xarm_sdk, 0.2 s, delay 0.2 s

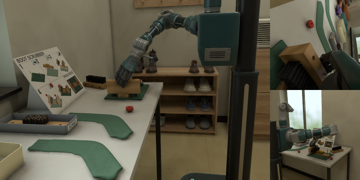R 481 -36 840, 48 0 -88, -4 100 -3, 60, tips 16 6 124, 21 82 125, 4 82 125, -12 81 122, -27 78 109. Base. Camera 122 1235 1176, 22 -94 -27, -97 -22 -5
arm.set_servo_cartesian([480.6, -36.0, 839.9, -178.3, 28.6, -177.0])
arm.set_gripper_position(534)
arm.move_thumb(15.7, 6.3, 124.4)
arm.move_index(20.9, 81.6, 125.4)
arm.move_middle(3.9, 81.7, 125.4)
arm.move_ring(-12.0, 81.4, 121.8)
arm.move_little(-27.2, 78.2, 109.2)
base.move(0.0, 0.0, 0.0)

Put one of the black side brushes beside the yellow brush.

arm.set_servo_cartesian([479.7, -36.3, 837.8, -178.4, 28.6, -177.1])
arm.set_gripper_position(579)
arm.move_thumb(15.5, 3.5, 124.4)
arm.move_index(21.1, 84.7, 125.5)
arm.move_middle(3.9, 85.1, 125.6)
arm.move_ring(-12.1, 84.7, 121.9)
arm.move_little(-27.1, 81.7, 109.2)
